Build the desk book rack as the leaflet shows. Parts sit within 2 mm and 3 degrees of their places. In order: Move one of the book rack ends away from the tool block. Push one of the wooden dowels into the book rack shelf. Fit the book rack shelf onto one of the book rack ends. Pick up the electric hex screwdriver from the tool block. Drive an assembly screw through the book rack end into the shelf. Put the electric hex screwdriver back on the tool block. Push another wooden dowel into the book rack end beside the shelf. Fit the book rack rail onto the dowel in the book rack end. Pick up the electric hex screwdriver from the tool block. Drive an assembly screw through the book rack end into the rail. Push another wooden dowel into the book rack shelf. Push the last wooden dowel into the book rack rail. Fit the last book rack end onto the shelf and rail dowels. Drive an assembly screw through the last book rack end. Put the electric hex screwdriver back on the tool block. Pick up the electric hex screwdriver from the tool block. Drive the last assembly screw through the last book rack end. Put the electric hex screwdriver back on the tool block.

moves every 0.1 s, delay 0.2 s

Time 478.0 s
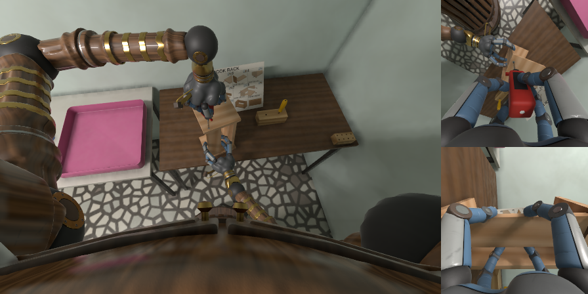C565 R487728361459500591566430529099t500438678i551487676m490556677r443511677e568672225 L483646357497600508400497497027t500522675i510484670m472476675r465514679e382579343

Rt498534489 L501507497498500498500
Rt498534489
Rt498534489
Rt498534489
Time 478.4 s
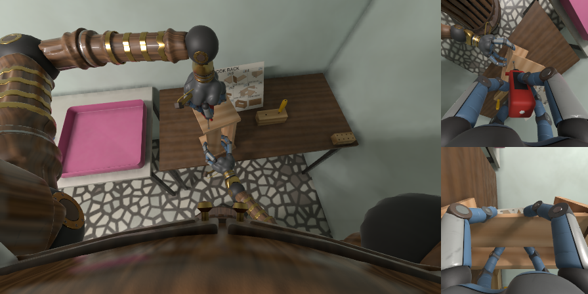C565 R487728361459500591566430529099t500438678i551487676m490556677r443511677e568672225 L483646357497600508400498495027t500522675i511484670m473476675r465514679e381580343

Rt498534489
Rt498534489 L502507498497500499500
Rt498534489
Rt498534489 L501507497498500499500
Rt498534489
